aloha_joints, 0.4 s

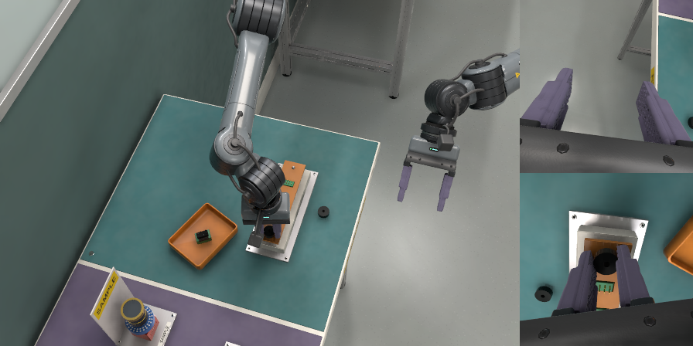R joints 61 7 -17 19 -59 -69 -129, 658 -235 73, 0 0 -100, 14 -99 0, 24. L joints 32 29 -56 102 -12 -62 -115, 592 71 150, 74 -13 -66, -17 -99 0, 68. Torso joints 548. Base. Camera 1259 -64 1302, -51 -15 -85, -15 98 -8
[0.564, 0.501, -0.973, 1.776, -0.208, -1.086, -2.005, 0.73, 1.058, 0.127, -0.288, 0.337, -1.024, -1.203, -2.251, 0.26, 0.548, 0.000, 0.000, 0.000]

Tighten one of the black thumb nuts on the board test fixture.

[0.565, 0.501, -0.976, 1.774, -0.205, -1.085, -2.006, 0.73, 0.974, 0.113, -0.146, 0.466, -0.942, -1.340, -1.642, 0.15, 0.549, 0.000, 0.000, 0.000]
